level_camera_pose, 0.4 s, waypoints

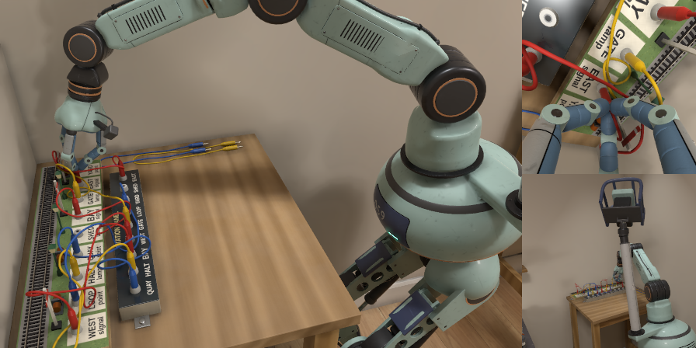R -372 530 836, -26 96 -10, -89 -28 -35, 3, tips 0 -8 145, 8 5 144, -9 5 146. Base. Camera 612, 0 55 83, 100 0 0
R407633459474596490411472465003t500500500i500500500m500500500 B500500500

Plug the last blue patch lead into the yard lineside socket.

R407630459474596490411472465017t500493502i506503502m495503501
